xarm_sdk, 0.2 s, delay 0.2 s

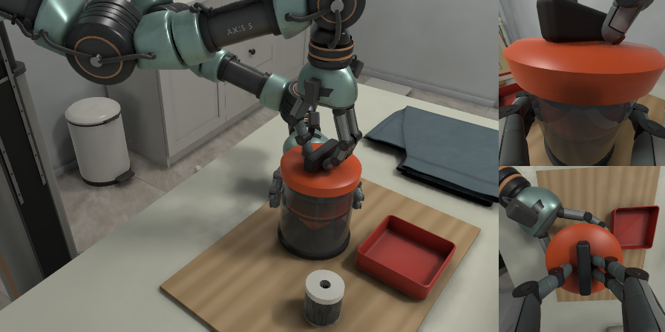R 642 -83 982, 0 0 -100, 92 -38 0, 28, tips 0 -23 146, 12 22 147, -12 22 147. L 642 -77 886, 34 -91 -26, -94 -35 0, 122, tips 0 70 146, 12 -69 147, -12 -69 147. Base. Camera 720 -687 1372, -25 78 -57, 95 30 0
right.set_servo_cartesian([641.7, -82.9, 982.3, -180.0, -0.2, 67.6])
right.set_gripper_position(188)
right.move_thumb(0.0, -23.1, 146.0)
right.move_index(11.5, 21.7, 146.9)
right.move_middle(-11.5, 22.1, 146.9)
left.set_servo_cartesian([642.3, -77.3, 886.2, -179.5, -74.9, -70.2])
left.set_gripper_position(819)
left.move_thumb(0.0, 70.0, 145.9)
left.move_index(11.5, -68.6, 147.0)
left.move_middle(-11.5, -68.6, 147.0)
base.move(0.0, 0.0, 0.0)

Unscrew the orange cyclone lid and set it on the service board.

right.set_servo_cartesian([642.0, -82.9, 981.5, -180.0, -0.2, 67.6])
right.set_gripper_position(88)
right.move_thumb(0.0, -14.3, 146.1)
right.move_index(11.5, 18.3, 147.0)
right.move_middle(-11.5, 13.5, 147.0)
left.set_servo_cartesian([642.6, -77.4, 886.0, -179.6, -74.9, -70.1])
left.set_gripper_position(661)
left.move_thumb(0.0, 49.8, 150.1)
left.move_index(11.5, -51.5, 150.2)
left.move_middle(-11.5, -51.2, 150.3)
base.move(0.2, 0.0, 0.0)
